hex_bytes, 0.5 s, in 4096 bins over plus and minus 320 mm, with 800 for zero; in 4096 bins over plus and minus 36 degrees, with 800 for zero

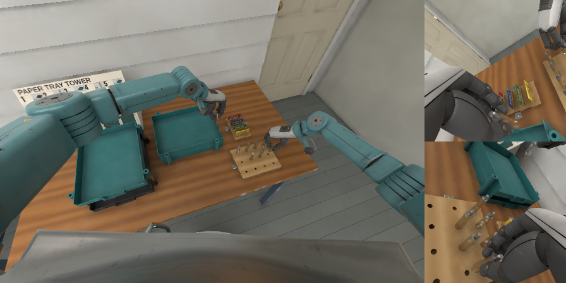R 262 626 397, 1 100 0, -87 1 49, 8, tips 15 35 125, 24 56 126, 7 59 126. L 14 498 461, 1 100 0, -76 1 -65, 8, tips 15 -34 124, 24 -57 125, 6 -55 125. Base. Camera 717, 0 83 56, 100 0 0

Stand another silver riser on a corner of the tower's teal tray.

79B81D5B880080F9E6FFF800800800800800800800800800800800800800800800FFF800800800800800800800800800800800800
